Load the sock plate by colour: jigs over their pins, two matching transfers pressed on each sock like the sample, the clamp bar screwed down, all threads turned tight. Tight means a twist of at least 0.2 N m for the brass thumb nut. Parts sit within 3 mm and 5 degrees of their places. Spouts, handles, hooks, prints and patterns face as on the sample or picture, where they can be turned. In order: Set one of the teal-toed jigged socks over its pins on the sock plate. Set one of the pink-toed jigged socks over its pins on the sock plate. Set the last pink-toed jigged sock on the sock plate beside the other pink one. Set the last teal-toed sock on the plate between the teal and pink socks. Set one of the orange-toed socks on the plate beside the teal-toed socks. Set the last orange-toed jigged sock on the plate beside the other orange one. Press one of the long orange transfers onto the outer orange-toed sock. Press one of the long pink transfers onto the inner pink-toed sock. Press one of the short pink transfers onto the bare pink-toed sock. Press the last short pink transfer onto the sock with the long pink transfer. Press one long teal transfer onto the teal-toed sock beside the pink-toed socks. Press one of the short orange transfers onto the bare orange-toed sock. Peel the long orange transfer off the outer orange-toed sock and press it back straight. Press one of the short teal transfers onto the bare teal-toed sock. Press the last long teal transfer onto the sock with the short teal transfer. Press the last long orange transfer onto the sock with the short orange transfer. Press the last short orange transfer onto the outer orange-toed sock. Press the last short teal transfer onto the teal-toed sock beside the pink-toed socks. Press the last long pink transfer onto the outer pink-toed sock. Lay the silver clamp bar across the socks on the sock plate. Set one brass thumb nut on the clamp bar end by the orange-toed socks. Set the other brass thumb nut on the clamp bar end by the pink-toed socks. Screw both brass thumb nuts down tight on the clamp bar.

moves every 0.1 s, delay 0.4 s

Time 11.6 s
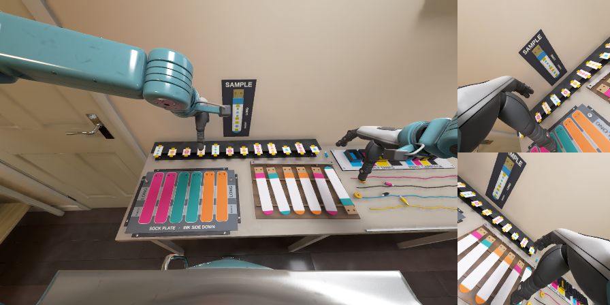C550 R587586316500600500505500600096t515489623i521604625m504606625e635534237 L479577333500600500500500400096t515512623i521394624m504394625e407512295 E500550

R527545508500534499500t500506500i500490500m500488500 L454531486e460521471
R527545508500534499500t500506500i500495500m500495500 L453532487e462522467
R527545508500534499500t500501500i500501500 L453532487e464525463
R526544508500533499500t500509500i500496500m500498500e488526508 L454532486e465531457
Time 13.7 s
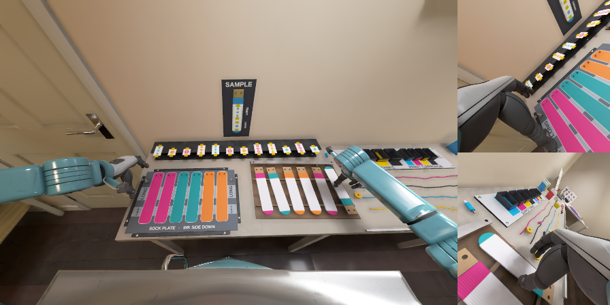C550 R621643326500600500600500504052t515514624i521581625m504581625e614586255 L422616317500600500500500400096t515512623i521394624m504394625e367541251 E500550

R500511500
R499506500
R500503500
hold
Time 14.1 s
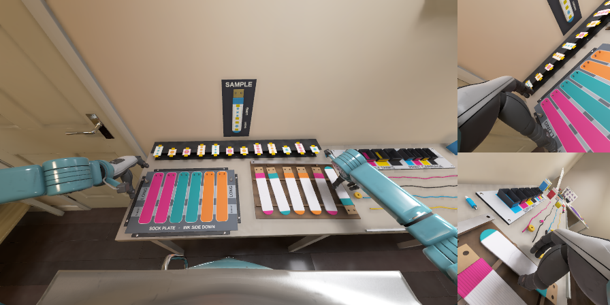C550 R621648326500600499600500505052t515513624i521581625m504581625e612588254 L422616317500600500500500400096t515512623i521394624m504394625e367541251 E500550

hold
hold
Rt500506500i500494500m500494500
Rt500511500i500489500m500489500
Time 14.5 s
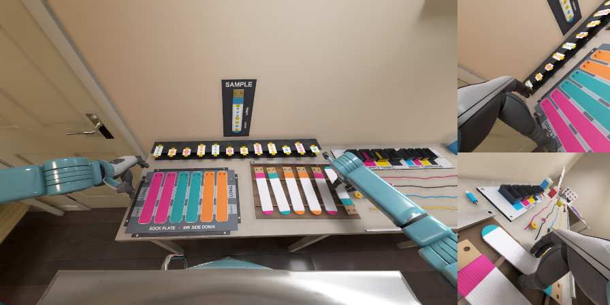C550 R621650326500600500600500505052t515513624i521581625m504581625e612588254 L422616317500600500500500400096t515512623i521394624m504394625e367541251 E500550

Rt500504500i500498500m500499500
Rt500499500i500499500m500499500
Rt500503499i500498499m500499499
Rt500507499i500494499m500496499
Rt500510498i500493499m500496499
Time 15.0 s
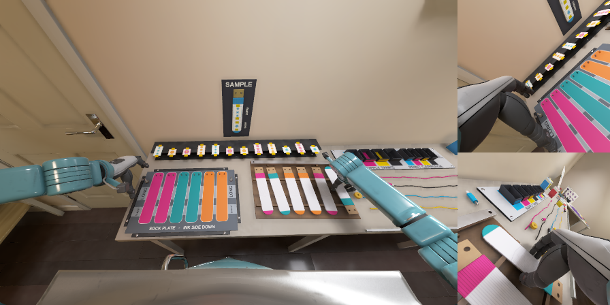C550 R621650326500600500600500505041t515519625i521574626m504574626e612588254 L422616317500600500500500400096t515512623i521394624m504394625e367541251 E500550

hold
Rm500496499
hold
Rt501509499
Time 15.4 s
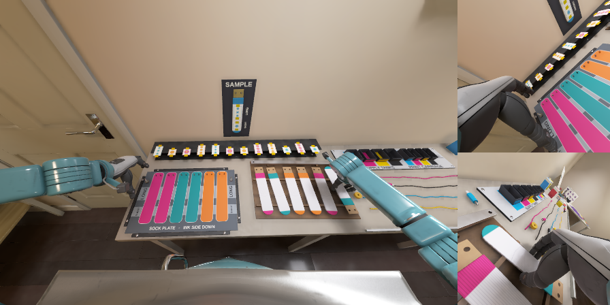C550 R621650326500600500600500505041t515519624i521574625m504575625e612588254 L422616317500600500500500400096t515512623i521394624m504394625e367541251 E500550

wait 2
R500496500
R499491500500499500500
R495484499500497500500
R489479499500494500500
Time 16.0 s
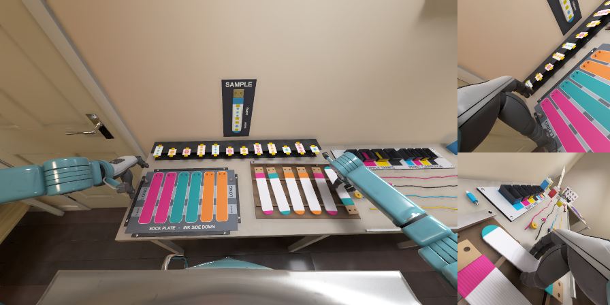C550 R621650326500600500600500505040t515519624i521574625m504574625e612588254 L422616317500600500500500400096t515512623i521394624m504394625e367541251 E500550

R475477499500486500500
R461480499500478500500e508493495
R450489498500472500500e505495495
R445496498500469500500e501499497
